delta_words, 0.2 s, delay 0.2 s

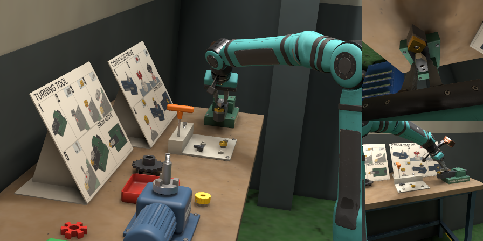R 181 541 2066, 11 83 55, -98 0 19, 22. Camera 643, 2 29 96, 100 -7 0

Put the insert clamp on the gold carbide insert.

R down 6 near 1 close 22
